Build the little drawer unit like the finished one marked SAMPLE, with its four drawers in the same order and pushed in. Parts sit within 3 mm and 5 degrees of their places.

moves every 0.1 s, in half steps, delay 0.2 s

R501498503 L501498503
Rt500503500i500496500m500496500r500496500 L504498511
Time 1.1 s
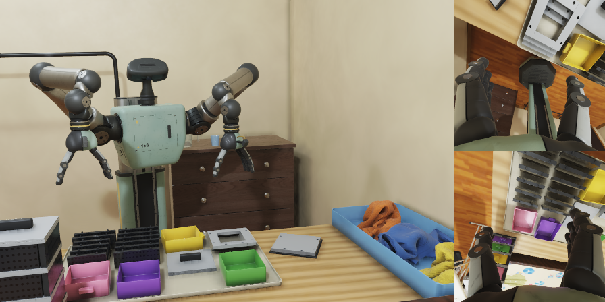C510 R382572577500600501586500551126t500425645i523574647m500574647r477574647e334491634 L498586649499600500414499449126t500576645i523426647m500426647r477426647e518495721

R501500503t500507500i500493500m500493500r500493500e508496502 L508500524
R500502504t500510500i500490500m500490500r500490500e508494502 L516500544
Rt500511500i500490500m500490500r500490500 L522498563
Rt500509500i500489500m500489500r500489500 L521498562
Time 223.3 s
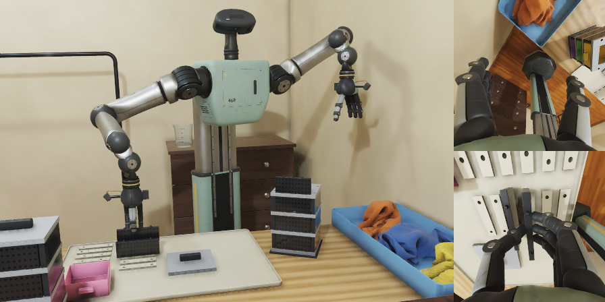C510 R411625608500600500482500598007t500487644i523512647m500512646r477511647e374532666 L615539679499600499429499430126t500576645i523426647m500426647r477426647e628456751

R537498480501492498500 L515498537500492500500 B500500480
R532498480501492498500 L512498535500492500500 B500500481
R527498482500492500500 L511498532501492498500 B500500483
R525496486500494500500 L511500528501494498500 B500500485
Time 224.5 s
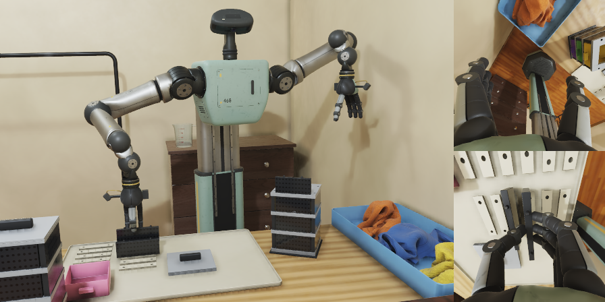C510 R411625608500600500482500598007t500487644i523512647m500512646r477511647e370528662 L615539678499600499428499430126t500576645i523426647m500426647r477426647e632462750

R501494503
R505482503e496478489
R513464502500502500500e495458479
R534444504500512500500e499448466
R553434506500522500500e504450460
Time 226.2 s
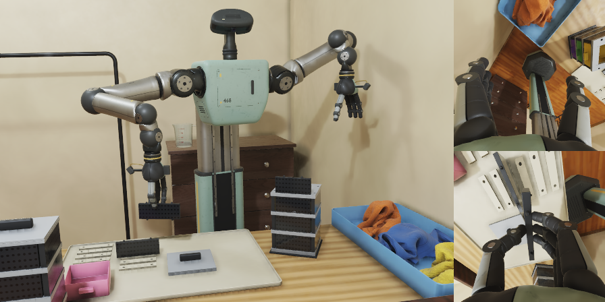C510 R431603609500600501511499599007t500487644i523512647m500512646r477511647e373515647 L614539678499600499428499430126t500576645i523426647m500426647r477426647e632462750

R525484504500510500500e514492476
R525484504501510498500e514486476
R528484503501510498500e514488476
R528484503500510500500e518492473
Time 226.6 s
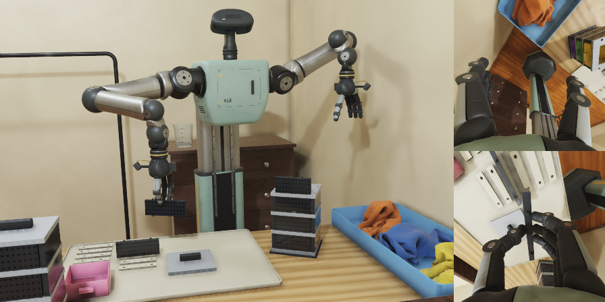C510 R436601609500600501517499599007t500487644i523512647m500512646r477511647e376513642 L615539678499600499428499430126t500576645i523426647m500426647r477426647e632462750

R530486504500510500500e518492473
R528486503500510500500e518486473
R530484504500510500500e518484473
R528484503500510500500e520488474
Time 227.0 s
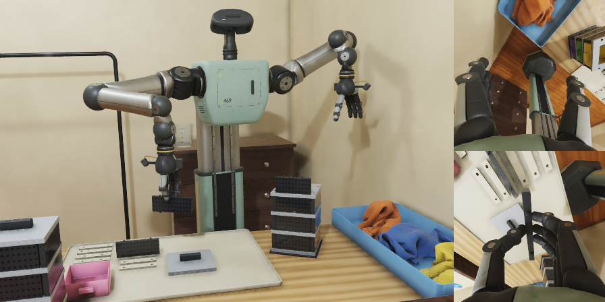C510 R443598610500600501525499597007t500487644i523512647m500512646r477511647e379511637 L615539678499600499428499430126t500576645i523426647m500426647r477426647e632462750

R538480504501514498500e528486467
R560472505501520498500e542478452
R575464506500526500500e557470439
R587458505500530500500e572466433
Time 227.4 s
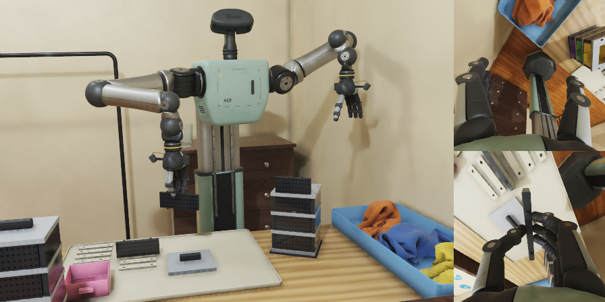C510 R450595610501600502534498594007t500487644i523512647m500512646r477511647e383508632 L615539679499600499428499430126t500576645i523426647m500426647r477426647e632462750

R594454504500534500500e581464436 Le504504497
R599454507501536498500e586462440
R598454509501536498500e593462448
R598452509501536498500e592456454
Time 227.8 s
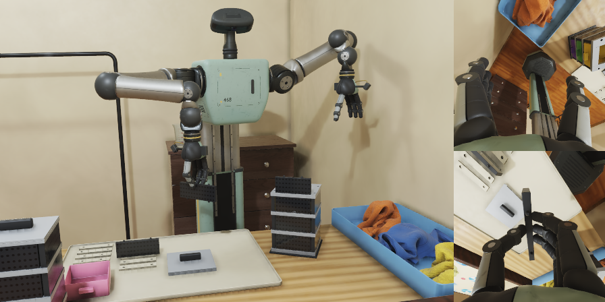C510 R468586611501600501553498585007t500487644i523512647m500512646r477511647e398500618 L615539678499600499428499430126t500576645i523426647m500426647r477426647e632462750

R598454509501536498500e599450462
R597454508501534498500e599456471
R597454506501534498500e598470478
R599454507501536498500e596474483
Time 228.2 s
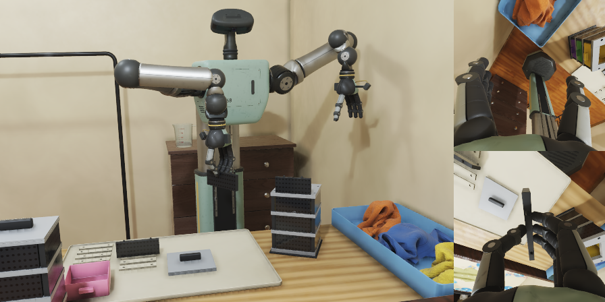C510 R487578612502600502572498570007t500487644i523512647m500512646r477511647e418491608 L615539678499600499428499430126t500576645i523426647m500426647r477426647e632462750

R598454509501536498500e596462492
R597452508501536498500e594438504
R597452508499536497500e594422518
R597454508499534497500e595420529
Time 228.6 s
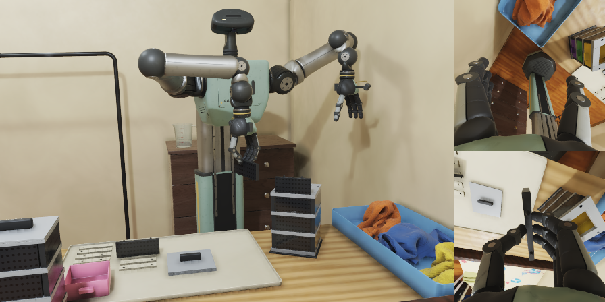C510 R509569613502600502587497549007t500487644i523512647m500512646r477511647e439483605 L615539679499600499428499430126t500576645i523426647m500426647r477426647e632462751

R597454508501534498500e593424538
R595454507501536498500e591430546
R596454505499536497500e590454543
R593458506499536497500e589472542
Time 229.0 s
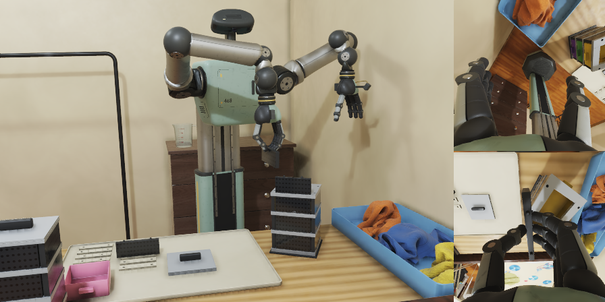C510 R530559614503600501597497524007t500487644i523512647m500512646r477511647e459466610 L615539679499600499428499430126t500576645i523426647m500426647r477426647e632462751

R589464506499536497500e587478546
R582478505499536497500e582494541
R573492505499534497500
R563512504499534497500
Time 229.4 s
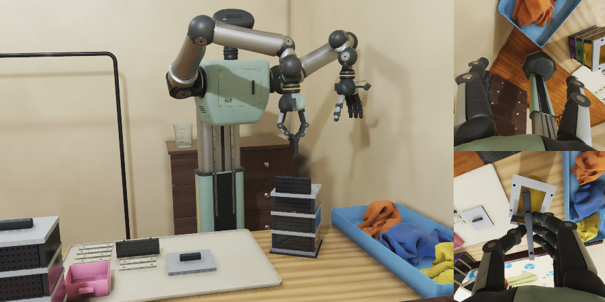C510 R552550615503600500600497497007t500487644i523512647m500512646r477511647e478457620 L615539679499600499428499430126t500576645i523426647m500426647r477426647e632462750

R552528504499530497500t500514494m500492497
R541556503500518500500
R532578503
R519592503
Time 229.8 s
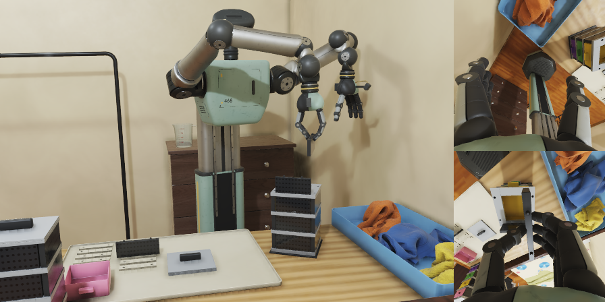C510 R568550616504600499596496471007t500487644i523512647m500512646r477511647e492462625 L615539679499600499428499430126t500576645i523426647m500426647r477426647e632462750

R508592502
R500570500
R495546502
R495522502
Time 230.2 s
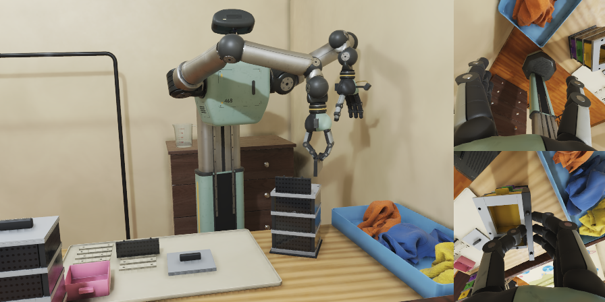C510 R574570616503600499594497466007t500487644i523512647m500512646r477511647e500475625 L615539679499600499428499430126t500576645i523426647m500426647r477426647e632462750

hold
hold
hold
hold
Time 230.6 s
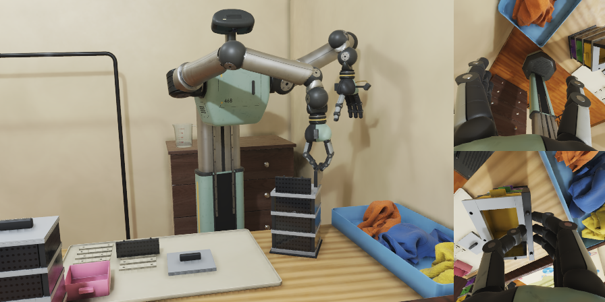C510 R574577616503600499594496467007t500487644i523511647m500512646r477511647e501479624 L615539679499600499428499430126t500576645i523426647m500426647r477426647e632462751

hold
R495498502
R492498503
hold
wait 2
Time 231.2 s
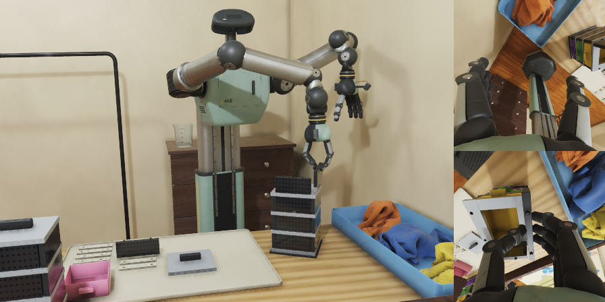C510 R574577616503600499594496467007t500487644i523511647m500512646r477511647e500479623 L615539679499600499428499430126t500576645i523426647m500426647r477426647e632462750

R491504491498502499500
R485510481
R484512479
R485510481
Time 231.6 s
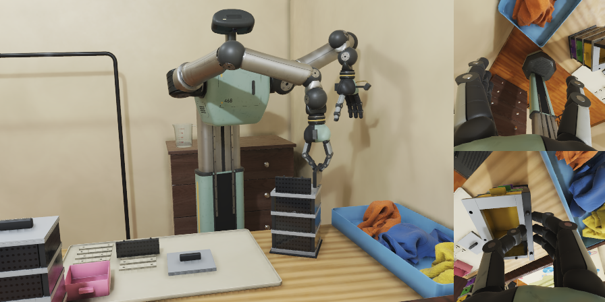C510 R573577615504600498594496466007t500487644i523511647m500512646r477511647e500479623 L615539679499600499428499430126t500576645i523426647m500426647r477426647e632462750

R491510491
R496510500
R498510504
R496510503
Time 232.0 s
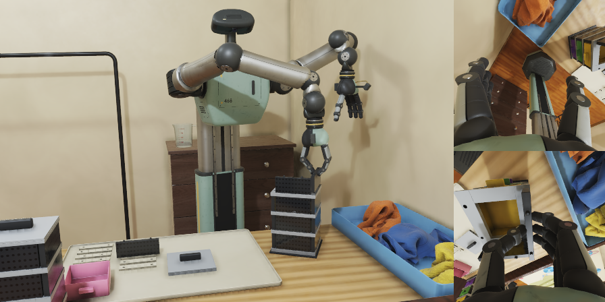C510 R571580612504600498594496466007t500487644i523511647m500512646r477511647e498481621 L615539678499600499428499430126t500576645i523426647m500426647r477426647e632462750

R497506501
R496502500
hold
hold
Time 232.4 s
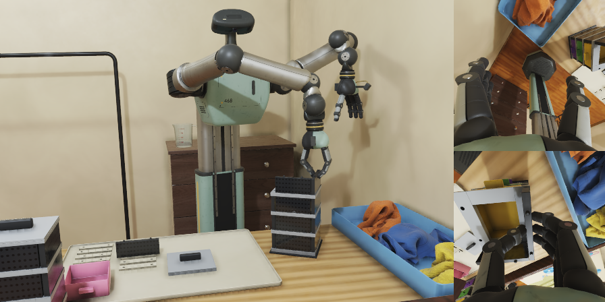C510 R571582612504600498594496466007t500487644i523511647m500512646r477511647e499482621 L615539679499600499428499430126t500576645i523426647m500426647r477426647e632462751

R497498501t500510496i500492497m500494497r500492497
Rt500504499i500497499m500498499r500497499
Rt500499500i500501500m500501500r500501500
hold
Rt500499500i500501500m500501500r500501500
Ri500501500m500501500r500501500
Rt500497500i500503500m500503500r500503500
Rt500493499i500507499m500506500r500507499
